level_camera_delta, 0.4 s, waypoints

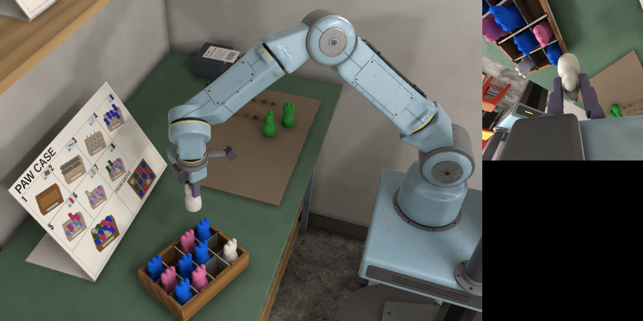R -103 882 843, 0 100 0, -59 0 81, 23. Base. Camera 1866, 0 68 73, 100 -1 0

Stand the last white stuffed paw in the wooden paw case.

R455510402500479499496 B500500500
